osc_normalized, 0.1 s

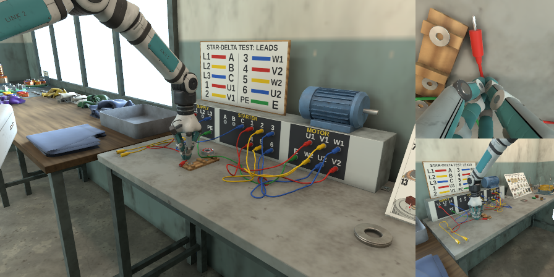R 648 282 19, 0 0 -100, 17 99 0, 3, tips 0 -8 149, 8 -2 151, 4 7 151, -6 11 149, -5 1 149. Camera 290 -667 403, 40 86 -31, 91 -42 -1

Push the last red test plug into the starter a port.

[0.000, 0.000, -0.003, 0.000, 0.000, 0.000, 0.75, 0.000, 0.000, 0.000, 0.000, 0.000, 0.000, 0.000, 0.000, 0.000, 0.000, 0.000, 0.000, 0.000, 0.000, 0.000]
